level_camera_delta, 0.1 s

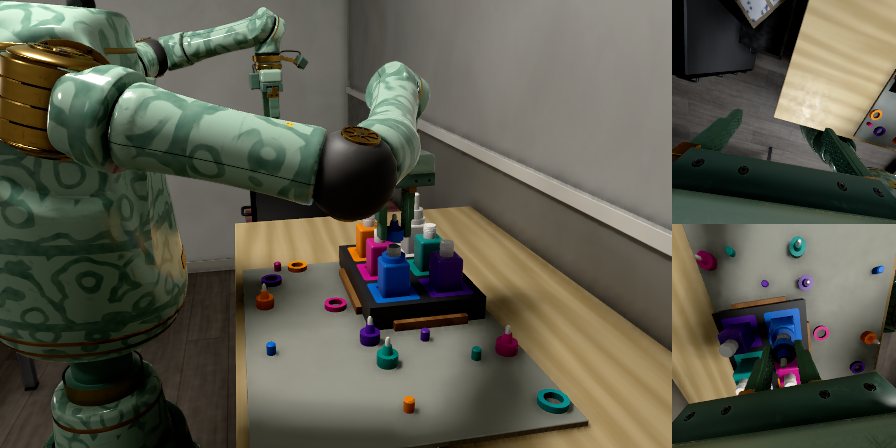R 86 294 814, -1 100 -1, -97 -1 -26, 29. L -158 196 1328, 1 100 0, 24 0 -97, 110. Base. Camera 449, -1 33 94, 100 2 0

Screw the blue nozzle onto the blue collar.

R500504500500500500485 L500500500 B500500500
